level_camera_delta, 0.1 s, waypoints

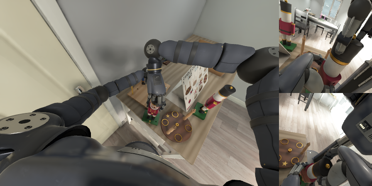R 87 400 241, 0 100 0, 18 0 -98, 48, tips 15 14 125, 24 77 126, 7 77 126, -10 40 66, -21 39 59. L 89 519 245, -28 55 -78, -94 0 33, 59, tips 15 -9 124, 24 -83 125, 6 -83 125, -10 -43 56, -22 -42 51. Base. Head 17 56. Camera 696, 0 83 56, 100 0 0

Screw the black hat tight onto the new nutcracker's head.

R499500499500546500485t501511498i499494499m500494498r500500496l500500497 L500501500500500500486t501469494i499516498m499514497r501501500l501501501 B500500500 E498498
